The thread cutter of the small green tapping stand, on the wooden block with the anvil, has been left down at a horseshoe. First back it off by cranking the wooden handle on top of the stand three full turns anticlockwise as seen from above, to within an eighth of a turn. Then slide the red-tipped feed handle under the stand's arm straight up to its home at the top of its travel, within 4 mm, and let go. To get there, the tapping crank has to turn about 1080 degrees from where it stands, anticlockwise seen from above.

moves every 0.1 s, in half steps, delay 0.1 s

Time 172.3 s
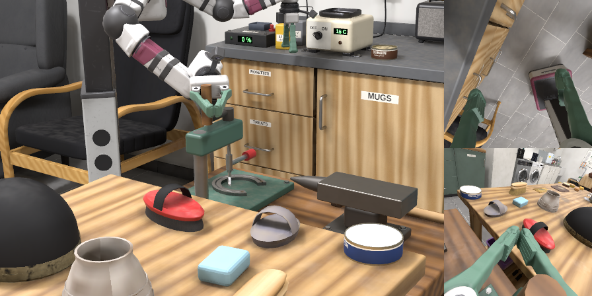C518 R496599626509524403400500491000e437561700 L559616890500600500514500401100e501577879

R591502507
R570500525
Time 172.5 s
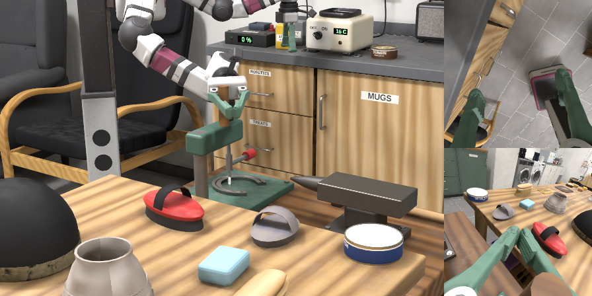C518 R506600624509524403400501491000e446569702 L558615890500600500514500401100e501577880

R542498523
R516496514
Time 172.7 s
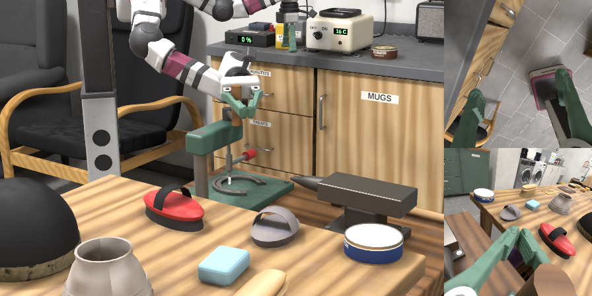C518 R512600626510525404401500490000e452573704 L559616890500600500514500401100e501577880

hold
hold
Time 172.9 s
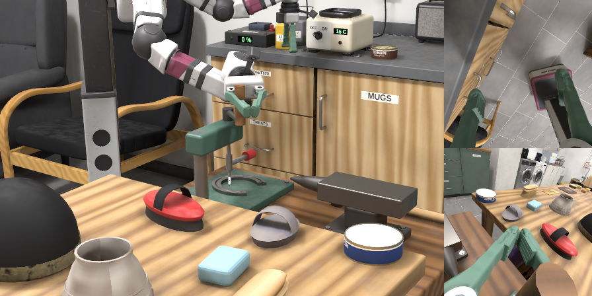C518 R513600627510524404401500490000e453574704 L559616890500600500514500401100e501577880

R520496521 L502502500
R543498536
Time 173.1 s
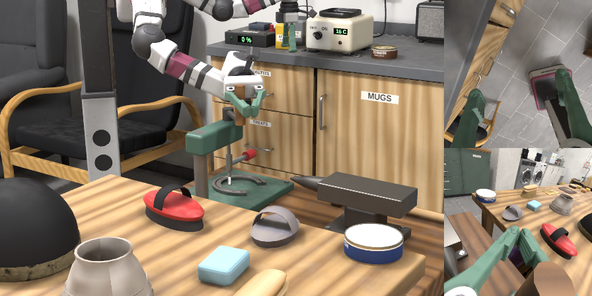C518 R513600627510524403400500490000e453574704 L558616890500600500514500401100e501577880

R563498561
R568498582
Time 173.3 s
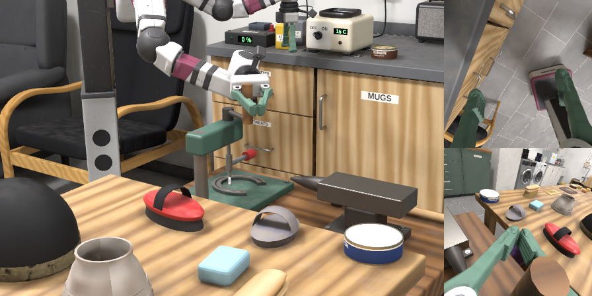C518 R518600631509524403400500490000e456576706 L558616889500600500514500401100e501577879

R552496599
R529496611
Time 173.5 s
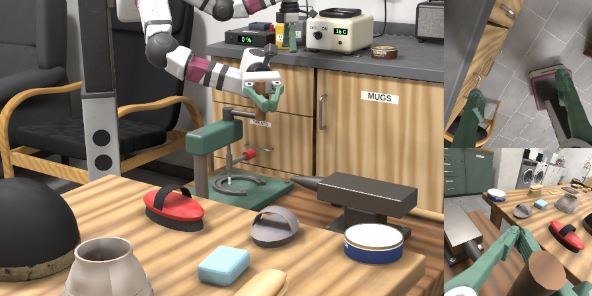C518 R525600639510524404401500490000e461580709 L559616890500600500514500401100e501577879

R500496613
R476496611
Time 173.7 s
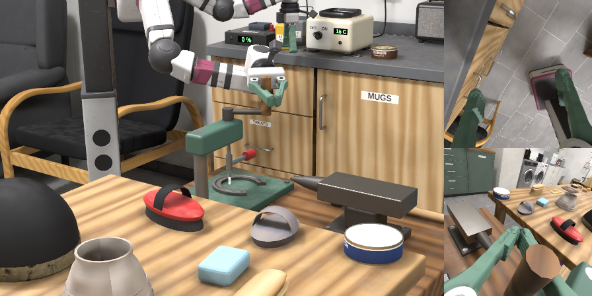C518 R527600651510524404401500490000e462584712 L559616890500600500514500401100e501577879

R450498600
R424498588
